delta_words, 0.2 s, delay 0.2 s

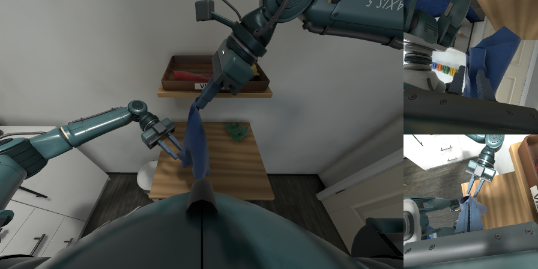R 0 182 267, -55 84 0, 1 1 100, 2. L -81 383 262, 71 39 -59, 64 1 77, 24. Base. Head 0 48. Camera 596, 0 74 67, 100 0 0

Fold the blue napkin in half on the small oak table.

R right 0 open 1 L right 1 near 2 tipaway 0 close 4 B500500500 E501500
